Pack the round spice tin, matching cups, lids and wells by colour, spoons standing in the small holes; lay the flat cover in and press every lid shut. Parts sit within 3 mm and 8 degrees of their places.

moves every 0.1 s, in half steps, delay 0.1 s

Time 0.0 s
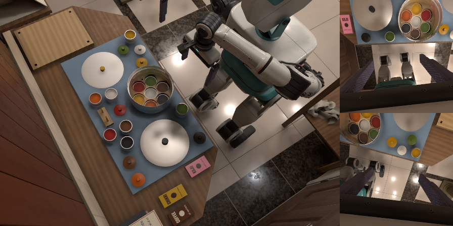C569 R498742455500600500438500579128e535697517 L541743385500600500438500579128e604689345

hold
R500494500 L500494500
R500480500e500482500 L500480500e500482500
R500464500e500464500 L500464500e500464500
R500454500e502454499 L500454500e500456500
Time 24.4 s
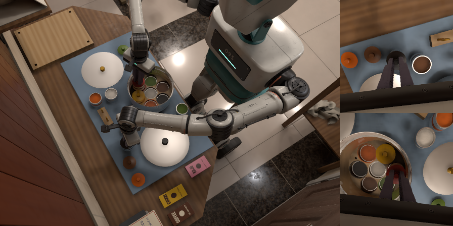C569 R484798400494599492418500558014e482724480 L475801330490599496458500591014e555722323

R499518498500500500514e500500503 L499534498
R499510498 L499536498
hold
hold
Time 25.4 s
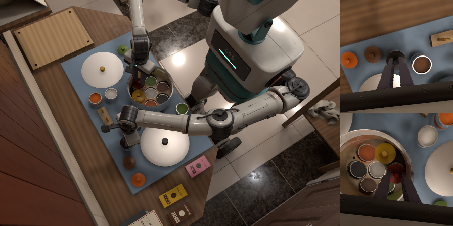C569 R484796400494599492418500558028e482722480 L474800330490599496459500591014e555721323

R496412514500504500508 L520400525500508500500e515432492
R481450546502512499500 L534416548500510500500
R468494576503520497500 L545436567500512500500
R462520590505524496500 L554452580500516497500
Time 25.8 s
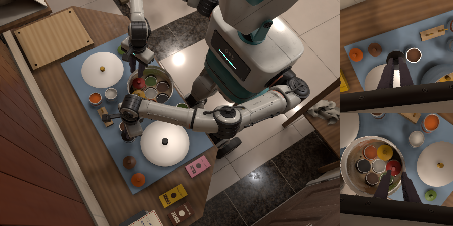C569 R481782406494600492422500563034e486719489 L480782337489599496464500593014e560707320

R462528590505526496500 L560460586500516497500
R463532588505524496500e537516563 L560470586502514499500
R463534588505524496500 L561478588502514499500
R463536586503524497500 L561484590502516499500
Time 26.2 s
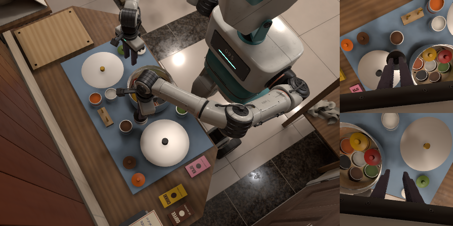C569 R473788426496600496435501576036e494724503 L492774356489599497475500597014e564698319

R465542584505524496500 L562492592502516499500e505472517
R464546583506524498500 L561500590502514499500
R467548577503524497500 L560508586502514499500
R475546559503520497500 L549516571502512499500
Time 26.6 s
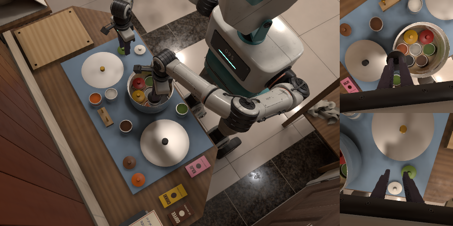C569 R465797444499600499450500587036e502728512 L506773375489599498486500599014e564693323

R485542537503514497500 L535516552500510500500
R492526518503508500500 L518510527
L507504508
hold
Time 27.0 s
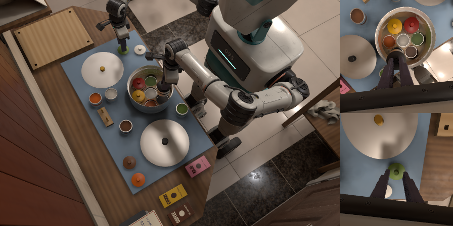C569 R462805451500600500458500591036e503729513 L513776384489599499492500600014e563693326

hold
L497538500
L499576498e481528503
R502508499 L500588500e478534506
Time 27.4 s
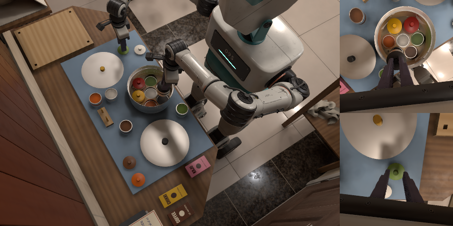C569 R462804451500600500458500591036e503729513 L512781384489599499492500600014e561697326

R502516499 L501580502e481534506
R502520499 L501564502e486530505
R500520500 L500546500e488522505
R501520502 L500530500e493514504
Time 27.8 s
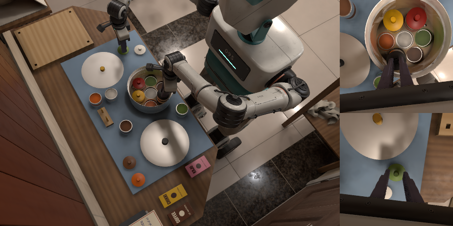C569 R463808451500600500458500591036e503729513 L512797384489599499492500600014e558703327

R502518499 L499518498500500500500e497508500
R502510499 L500506500e498504501
R500504500 Le498502501
R500502500499500498464 L500504500500500500514
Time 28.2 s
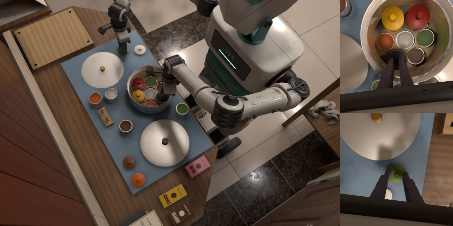C569 R463810451500600500458500591036e503729513 L512800384489599499492500600014e557704327

hold
hold
hold
hold
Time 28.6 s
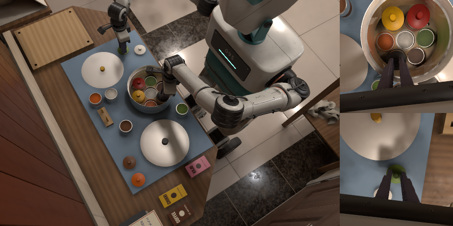C569 R463810451500600500458500591014e503729513 L512800384489599499492500600014e557704327

hold
hold
hold
R500496500 L500498500
R503468495500498500500 L500468500
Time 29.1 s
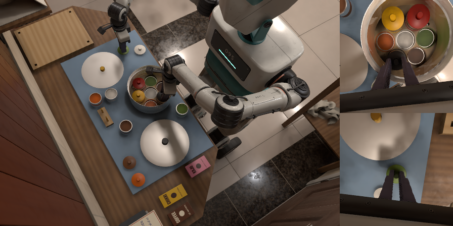C569 R463810451500600500458500591014e503729513 L512800384489599499492500600028e557704327

R509436486 L500434500
R526424472500498500500 L499414493
R541428456500496500500 L493416483500496500508
R552438441 L476448452500490503500e524476479
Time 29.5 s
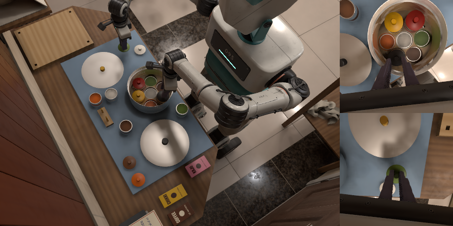C569 R467797447500600500457500590014e502728512 L512786383489599499491500600028e562697325

R558448433500496500500 L463486421500486506500
R560456429502494499500e464474459 L458510407498482507500
R563462426 L455516406498482507500
R564468428499496498500 L456520408498482507500
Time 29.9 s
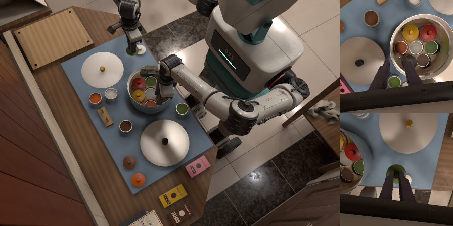C569 R479786432499600501453499589014e494723503 L504783367485599497480500598036e566698317

R566474426499496498500 L455522406498482507500
R566478423499496498500 L456522408497482508500
R566482423499496498500e465466421 L456524408495482507500
R567484425499496498500 L458524409495482507500
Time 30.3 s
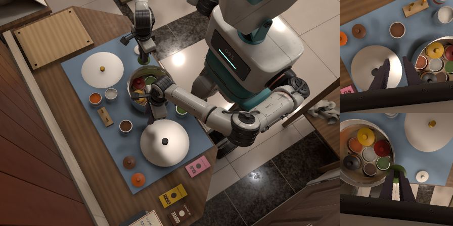C569 R493781415500600500451499587014e486717487 L494788347481598493467500594036e568703311

R569486424499496498500 L456526411497482508500e501520489
R567492422499494498500 L458530409497482508500
R567496422 L458532409497482508500
R567500422499496498500 L457534412495482507500
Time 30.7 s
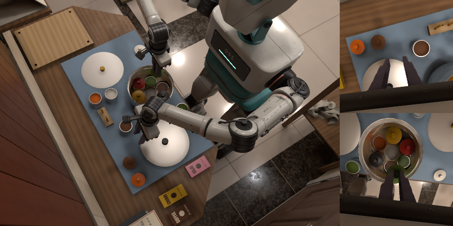C569 R508778399500600501448499585014e481711465 L485794327478597488454500589036e567709308

R567504422499496498500e503480394 L459536417495484507500
R567512425499496498500 L470538436497486505500
R566520426497496500500 L480536456497490505500
R563534429497496500500 L488522481497494503500
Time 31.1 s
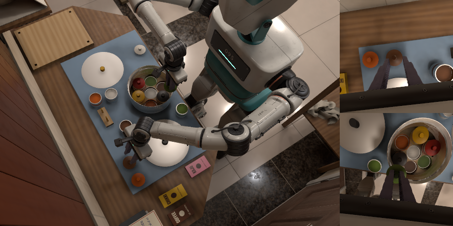C569 R523780382500600501446499584014e482708441 L477802311476596484444500583036e565717309

R555548436497496500500 L496508495498498501500
R537554457499496498500
R518550479
R506530492e504510486
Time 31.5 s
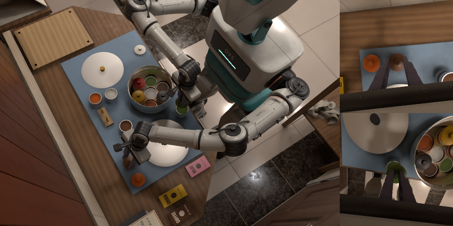C569 R533790370500600501443500582014e485713427 L476804309475595482443500582036e564718309

R502510499498498501500
hold
R498500501500500500500 L500500500
hold
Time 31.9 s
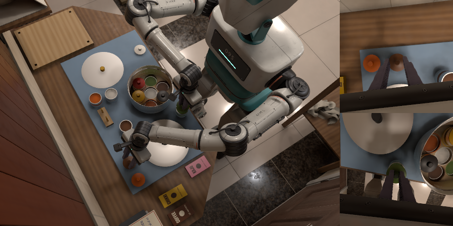C569 R534793370500600500443500582014e486713426 L476804309475595482443500582036e564718309

hold
R500520500
R501540502
R501540502
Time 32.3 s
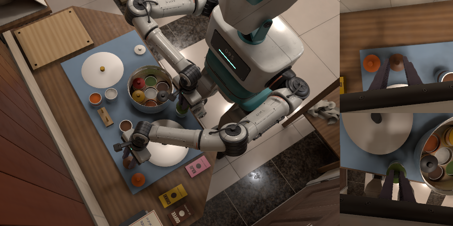C569 R533796370500600500443500582014e486715426 L476804309475595482443500582036e564718309

R500530500
R500526500
R500524500
R500528500
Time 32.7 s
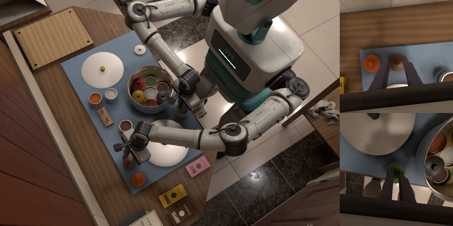C569 R534801370500600500443500582014e485718425 L476804309475595482443500582036e564717309

R498534501
R498536501
R498530501
R498502501
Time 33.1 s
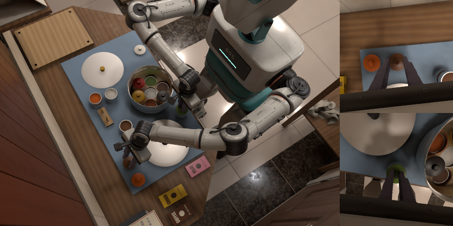C569 R534801370500600500443500582014e485718425 L477803310474595482443500582036e564718309

R498468501
R500426500
R498400501
R491400511500498500500e503446527
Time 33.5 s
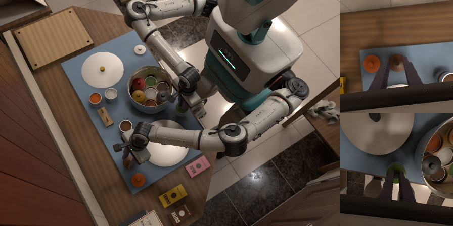C569 R533791370500600500443500582014e486712427 L476804309475595482443500582036e564718309

R479412521502494499500e497452542
R460436543502492499500
R444462560500492500500
R433484569500492500500
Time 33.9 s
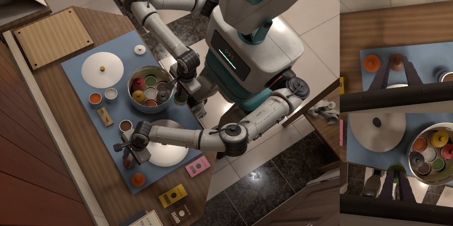C569 R527775377500600500439501580014e483706442 L476804309475595482443500582036e564718309

R432496571501490502500
R432504571501490502500
R432508574501492502500e498520600
R432510574503492500500e505520600
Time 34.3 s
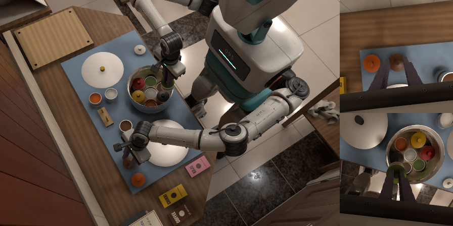C569 R512774392500600499434501575014e481710464 L476804309475595482443500582036e564718309

R433510569501492502500e511524591
R444508557501494502500e512522572
R460504543501496502500e512512553
R477500523e507506526
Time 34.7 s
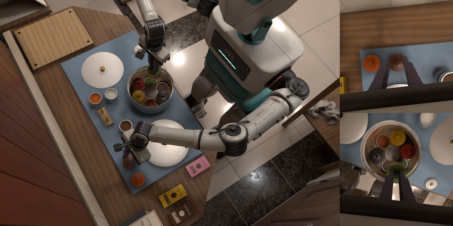C569 R499776406500600499430501572014e483715481 L476803309475595482443500582036e564718309

R492498507500498500500
hold
R502500499
hold
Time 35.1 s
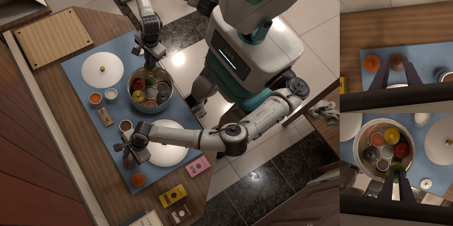C569 R497776408500600500429500571014e484715482 L476804309475595482443500582036e564718309

hold
R502540499
R502578499
R500590500 L500508500
R500580500 L501516502
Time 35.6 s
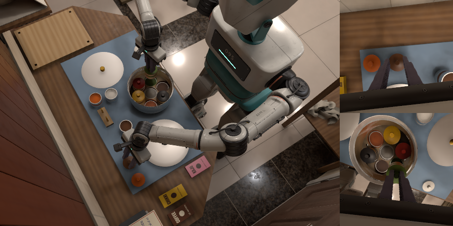C569 R498787408500600500429500571014e483721482 L476804309475595482443500582036e564718309

R500564500e498522494 L501520502
R500546500e499510496 L501518502
R500528500 L501518502
R500516500 L501518502
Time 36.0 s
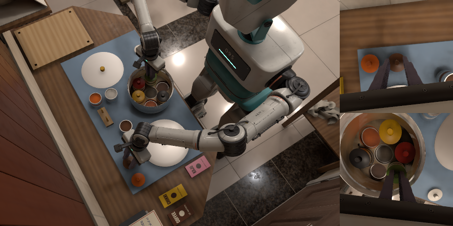C569 R498800408500600500429500571014e482724481 L477808310475595482443500582036e564720309

L500510500
hold
R500504500
R500504500502500499514 L499502498500500500464
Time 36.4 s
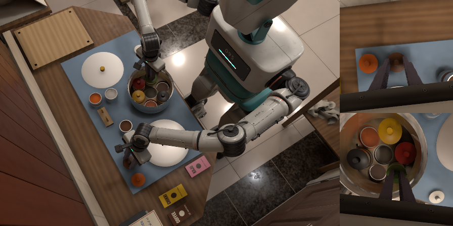C569 R498800408500600499429500571014e482725481 L477809310475595482443500582036e564721309

hold
hold
hold
hold
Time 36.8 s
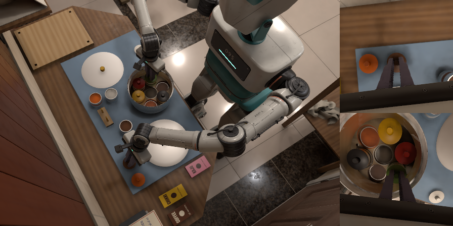C569 R498800408500600500429500571028e482725481 L477809310474595482443500582014e564721309

hold
R500484503 L498488510500506500500
R500450503 L495464528500516500500
R498418504 L491446548500524500500
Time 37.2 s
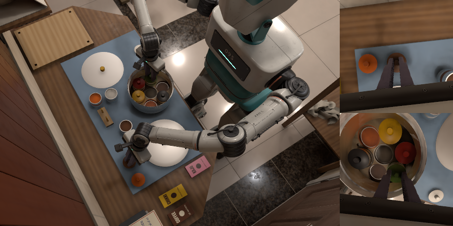C569 R498796408500600500429500571028e483723481 L476806312474595484448500585014e564719309

R497404508500502500500 L490444565500528500500
R490426531500504500508 L489450579500530500500
R477470568501508502500 L486458584500532500500
R470510593502510499500 L484464588500532500500
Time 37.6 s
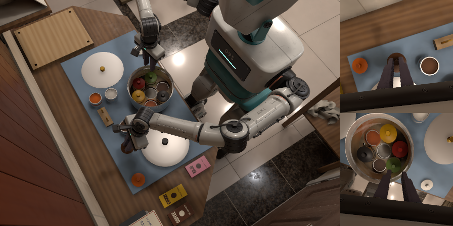C569 R495781415500600500432500573032e487719490 L474795328470595490468500595014e563713312

R468532597502510499500 L487474591502532499500e481486533
R469544592500510500500 L488486583502530499500
R469548589501508502500 L490496565500522500500
R470554587503508500500 L494504542500514500500
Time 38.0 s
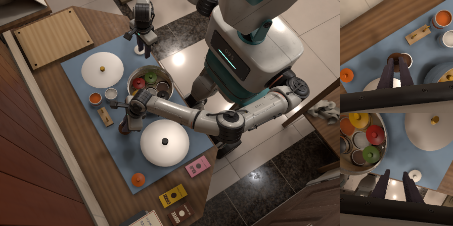C569 R488790436500600499437501578036e500727510 L471792346470595496489500599014e559711319

R472560583501510502500 L497504518
R477560571501510502500
R484554549500506500500
R491538526500504500500 L499500498
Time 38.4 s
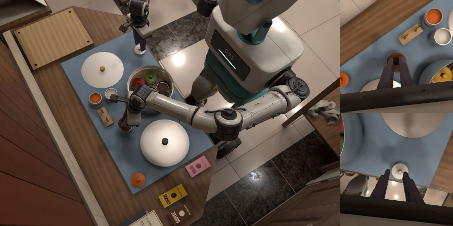C569 R484802451501600500442501582036e512730520 L471792348470595497492500600014e559712320

R495516510
hold
hold
hold
hold
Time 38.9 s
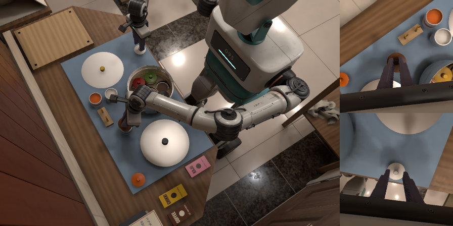C569 R483804452500600500443500582036e513730521 L471792348470595497492500600014e558712320

R500500500 L501520502
R500502500 L503538500
R500508500 L503540500
R502516499 L501530502
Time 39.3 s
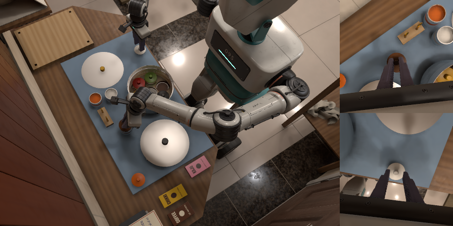C569 R483805452500600500443500582036e513730521 L471798348470595497492500600014e558715320

R502520499 L498524501
R501520502 L497524500
R500518500 L497528500
R499518498 L496536498
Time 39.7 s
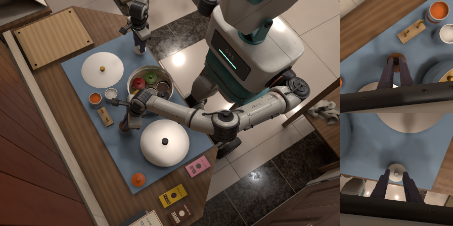C569 R484809452500600500443500582036e512730520 L471800348469595497491500600014e557717320

R499514498 L496536498
hold
hold
R496502498500500500464
hold
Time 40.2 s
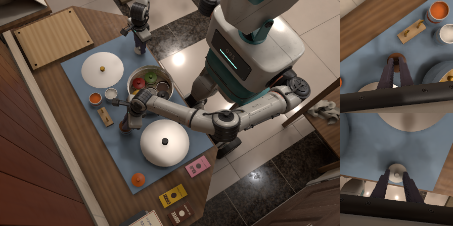C569 R484810452500600500443500582036e512730520 L471801348469595497491500600014e557717320

hold
hold
hold
hold
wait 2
